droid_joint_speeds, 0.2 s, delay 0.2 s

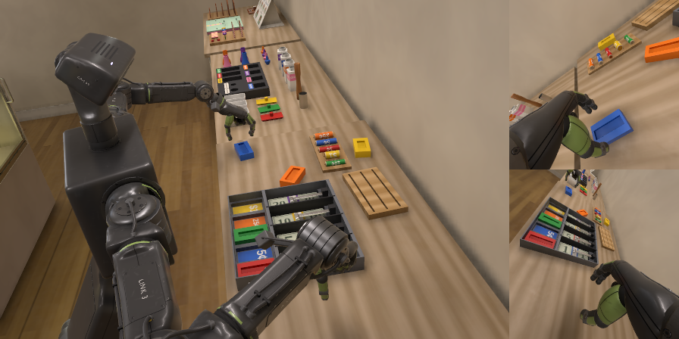R joints 92 97 -88 121 110 -61 -31, 352 -343 183, 1 0 -100, 63 78 1, 59, tips 15 10 124, 24 84 125, 7 84 126, -10 40 66, -21 39 59. L joints 57 86 -69 87 93 -41 -7, 467 524 84, 0 0 -100, -100 9 0, 66, tips 15 -6 125, 24 -87 126, 6 -87 125, -10 -40 66, -21 -39 60. Torso joints 451. Base. Camera 65 -896 847, 25 81 -53, 92 -37 -12

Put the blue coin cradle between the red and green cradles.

[0.00, 0.00, 0.00, 0.01, 0.00, 0.01, 0.00, 0.39, 0.000, 0.000, 0.000, 0.000, 0.000, 0.000, 0.000, 0.000, 0.000, 0.000, 0.000, 0.000, 0.000, 0.000, 0.000, -0.03, -0.03, -0.02, -0.03, 0.00, 0.05, -0.01, 0.31, 0.000, 0.000, 0.000, 0.000, 0.000, 0.000, 0.000, 0.000, 0.000, 0.000, 0.000, 0.000, 0.000, 0.000, 0.000, 0.000, 0.000, 0.000, 0.00]
